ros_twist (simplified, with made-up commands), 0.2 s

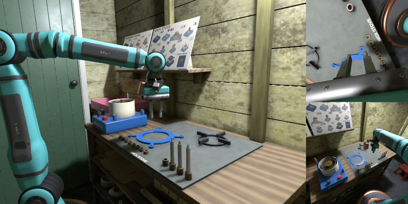R 509 -208 180, 0 1 -100, -94 34 0, 29. Camera 25 -885 391, 56 81 -18, 82 -58 -4

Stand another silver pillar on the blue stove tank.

twist: {linear: {x: -0.071, y: -0.228, z: -0.022}, angular: {x: 0.00, y: 0.00, z: 0.00}}
gripper: {position: 0.029}
